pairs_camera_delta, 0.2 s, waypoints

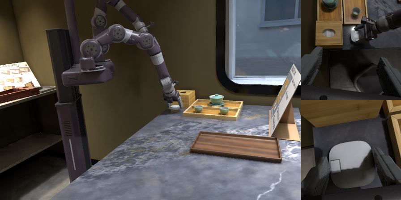R 164 37 1595, 31 65 70, 89 5 -45, 76. L 20 -359 1653, 50 85 -14, -62 25 -74, 94. Base. Camera 503, -8 -96 -26

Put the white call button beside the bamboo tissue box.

R: position x=+1 y=+12 z=+3 rotation rx=+0.0 ry=+0.1 rz=+0.0 grip=-10 | L: position x=+0 y=+0 z=+0 rotation rx=+0.0 ry=+0.0 rz=+0.0 | base forward=+0 left=+0 turn_left=+0.0
